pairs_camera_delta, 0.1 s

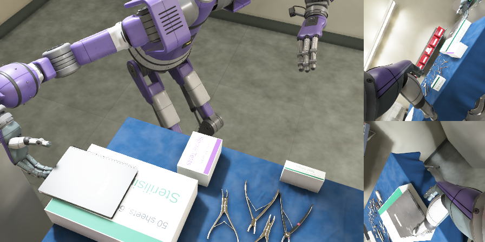R -361 103 948, 96 28 -8, -21 87 45, 85, tips 15 -3 124, 21 96 126, 4 97 126, -13 97 122. L 370 -164 1045, 15 97 22, 54 -26 80, 96, tips 15 12 123, 21 -106 124, 4 -106 125, -13 -107 122. Camera 870, -1 -66 -75

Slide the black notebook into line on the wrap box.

R: position x=+1 y=+0 z=+0 rotation rx=-7.0 ry=-5.7 rz=+1.1 thumb thumb_x=+0 thumb_y=+0 thumb_z=+0 index index_x=+0 index_y=+0 index_z=+0 middle middle_x=+0 middle_y=+0 middle_z=+0 ring ring_x=+0 ring_y=+0 ring_z=+0 | L: position x=+0 y=+0 z=+0 thumb thumb_x=+0 thumb_y=+0 thumb_z=+0
